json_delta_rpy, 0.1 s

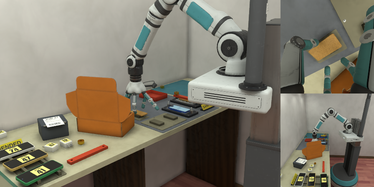R 592 -69 48, 0 0 -100, 19 98 0, 78, tips 0 -47 147, 112 -37 129, 28 38 146, -27 38 146, -113 -37 129. Base. Camera -323 1235 600, 54 -79 -28, -83 -56 -3

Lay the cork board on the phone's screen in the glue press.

{"arm": {"position": {"x": 0.9, "y": -0.4, "z": -1.3}, "grip": 0.51, "thumb": {"thumb_x": 0.0, "thumb_y": -1.8, "thumb_z": 0.4}, "middle": {"middle_x": 1.2, "middle_y": 1.1, "middle_z": 0.0}, "ring": {"ring_x": -0.8, "ring_y": 0.9, "ring_z": 0.0}}}
